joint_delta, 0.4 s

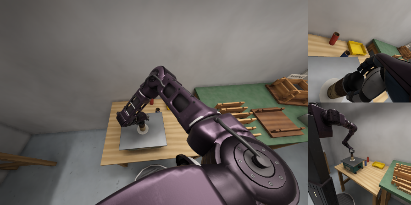R joints 83 8 -135 93 66 -81 167, 441 -86 306, 0 0 -100, 38 -92 0, 50, tips 13 8 104, 17 71 106, 3 71 105, -10 71 102, -23 73 92. Torso joints 920. Base. Head -25 53. Camera 119 -33 932, 54 -25 -80, -42 -91 0

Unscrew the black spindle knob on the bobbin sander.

R500500500500499501499484t500510500i500493500m500495500r500494500l500493500 B500500500
